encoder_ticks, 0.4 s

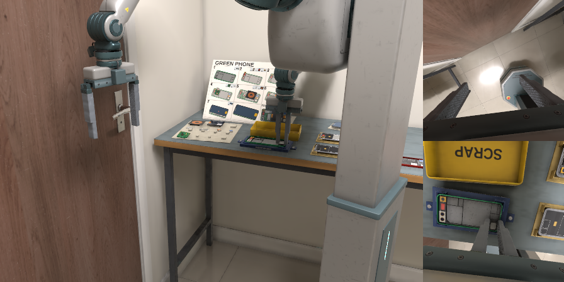R joints 58 65 -113 132 -139 65 -26, 309 -327 34, 0 0 -100, -95 -30 0, 20. L joints 114 -24 142 126 -84 -44 -95, 464 319 218, 0 0 -100, 0 -100 0, 128. Torso joints 908. Base. Camera -365 922 534, 60 -73 -34, -77 -63 0
2709,2783,759,3545,463,2783,1755,20,3344,1780,3663,3484,1087,1547,971,128,908,0,0,2048

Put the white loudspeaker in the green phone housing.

2707,2782,761,3547,460,2787,1763,35,3344,1780,3663,3484,1087,1547,971,128,908,0,0,2048
